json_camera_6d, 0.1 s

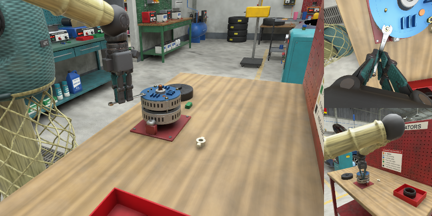R -126 -39 742, 5 91 41, 59 30 -75, 10. Camera 424, -4 -90 -42
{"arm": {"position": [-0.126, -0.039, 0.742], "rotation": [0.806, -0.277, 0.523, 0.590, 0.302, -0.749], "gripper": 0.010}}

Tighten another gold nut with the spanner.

{"arm": {"position": [-0.136, -0.049, 0.763], "rotation": [0.952, -0.164, 0.259, 0.304, 0.392, -0.868], "gripper": 0.000}}
